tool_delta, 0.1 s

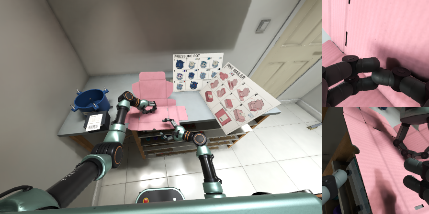R 15 601 362, -81 27 51, 26 -62 74, 67, tips 0 -43 142, 12 41 143, -12 42 143. L -47 602 514, 69 69 23, -66 72 -21, 0, tips 0 5 128, 12 -4 130, -12 -3 130. Base. Head -3 48. Camera 1422, 0 74 67, 100 0 0

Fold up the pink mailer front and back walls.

R489509510500500500499t500500500i500500500m500500500 L502511510500501499500t500502500i500501500m500501500 B500500500
